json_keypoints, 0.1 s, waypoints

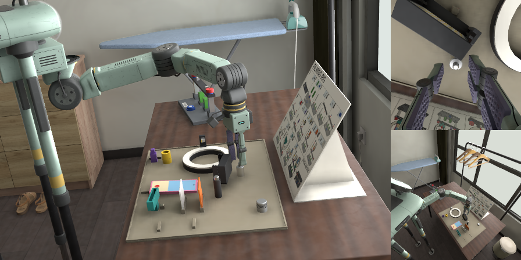R 571 -516 847, 0 -1 -100, 18 98 -1, 37. Base. Camera -131 -1684 1497, 41 83 -38, 87 -48 -11
{"arm": {"points": [570.5, -515.2, 967.4, 565.5, -544.3, 847.6, 575.7, -488.3, 847.1]}, "base": [0.0, 0.0, 0.000]}

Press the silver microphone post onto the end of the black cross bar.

{"arm": {"points": [569.8, -515.8, 936.5, 564.9, -544.2, 816.6, 575.9, -488.3, 816.4]}}
